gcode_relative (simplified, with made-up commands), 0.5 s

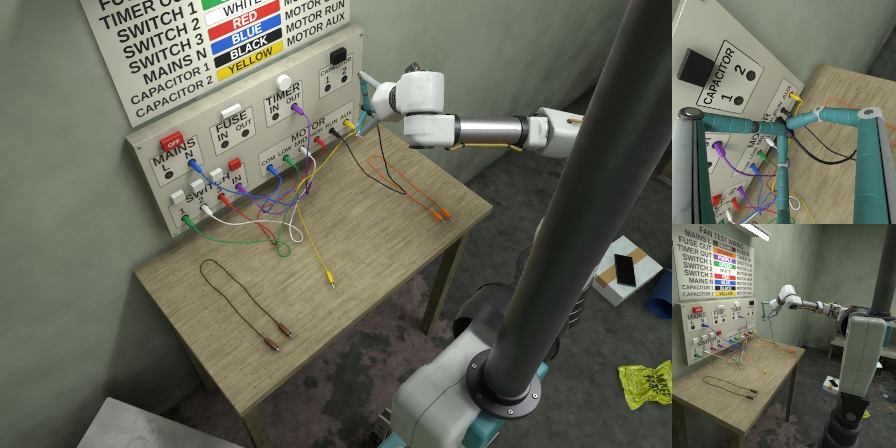R 637 -384 239, 69 -19 -70, -71 1 -71, 6, tips 0 -4 164, 11 4 168, -11 4 168. Base. Camera -17 295 1036, 44 -41 -80, -66 -75 1

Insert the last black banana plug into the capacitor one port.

G91 G1 X49.7 Y7.8 Z-1.6 A-2.0 B-1.5 C3.3 S0.0
